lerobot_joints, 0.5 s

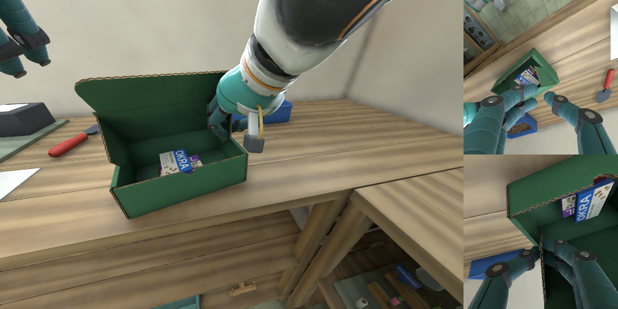R joints 97 57 -103 133 31 -75 39, 461 -132 118, 69 3 -72, 16 97 19, 0, tips 0 -6 145, 12 8 146, -12 9 145. L joints 104 65 -76 125 90 -73 -45, 416 93 248, 29 -18 -94, 64 77 5, 9, tips 0 13 146, 12 -13 147, -12 -12 147. Torso joints 478. Base. Head -21 34. Camera 190 -32 250, 77 -30 -56, -36 -93 0
{"right_j1.pos": 97.0, "right_j2.pos": 56.8, "right_j3.pos": -103.3, "right_j4.pos": 133.0, "right_j5.pos": 31.1, "right_j6.pos": -75.0, "right_j7.pos": 38.7, "right_grip.pos": 0, "right_thumb_x.pos": 0.0, "right_thumb_y.pos": -5.6, "right_thumb_z.pos": 144.8, "right_index_x.pos": 11.5, "right_index_y.pos": 7.8, "right_index_z.pos": 146.3, "right_middle_x.pos": -11.5, "right_middle_y.pos": 8.6, "right_middle_z.pos": 145.1, "left_j1.pos": 104.4, "left_j2.pos": 64.9, "left_j3.pos": -75.9, "left_j4.pos": 125.0, "left_j5.pos": 90.1, "left_j6.pos": -73.4, "left_j7.pos": -45.0, "left_grip.pos": 7, "left_thumb_x.pos": 0.0, "left_thumb_y.pos": 13.3, "left_thumb_z.pos": 145.8, "left_index_x.pos": 11.5, "left_index_y.pos": -12.6, "left_index_z.pos": 146.7, "left_middle_x.pos": -11.5, "left_middle_y.pos": -12.2, "left_middle_z.pos": 147.0, "t1.pos": 478.0, "forward.pos": 0.0, "left.pos": 0.0, "turn_left.pos": 0.0, "pan.pos": -21.2, "tilt.pos": 34.2}

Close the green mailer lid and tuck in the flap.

{"right_j1.pos": 97.0, "right_j2.pos": 56.8, "right_j3.pos": -103.3, "right_j4.pos": 132.9, "right_j5.pos": 31.4, "right_j6.pos": -74.6, "right_j7.pos": 38.6, "right_grip.pos": 0, "right_thumb_x.pos": 0.0, "right_thumb_y.pos": 18.4, "right_thumb_z.pos": 129.9, "right_index_x.pos": 11.5, "right_index_y.pos": -12.9, "right_index_z.pos": 134.7, "right_middle_x.pos": -11.5, "right_middle_y.pos": -11.1, "right_middle_z.pos": 136.0, "left_j1.pos": 105.6, "left_j2.pos": 51.8, "left_j3.pos": -74.7, "left_j4.pos": 109.5, "left_j5.pos": 101.3, "left_j6.pos": -79.2, "left_j7.pos": -67.5, "left_grip.pos": 7, "left_thumb_x.pos": 0.0, "left_thumb_y.pos": 13.2, "left_thumb_z.pos": 145.8, "left_index_x.pos": 11.5, "left_index_y.pos": -11.8, "left_index_z.pos": 147.0, "left_middle_x.pos": -11.5, "left_middle_y.pos": -12.1, "left_middle_z.pos": 147.1, "t1.pos": 477.8, "forward.pos": 0.0, "left.pos": 0.1, "turn_left.pos": 0.0, "pan.pos": -21.2, "tilt.pos": 34.2}
